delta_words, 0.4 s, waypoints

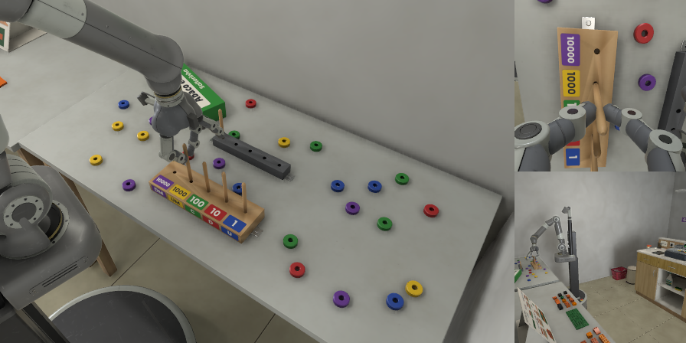R -189 739 753, 5 100 7, 57 -8 82, 4, tips 0 -16 175, 30 99 175, 0 12 178, -30 99 175. Base. Camera 880, -1 73 68, 100 2 0

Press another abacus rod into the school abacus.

R down 11 close 4t500510496i500500500m500484493r500500500
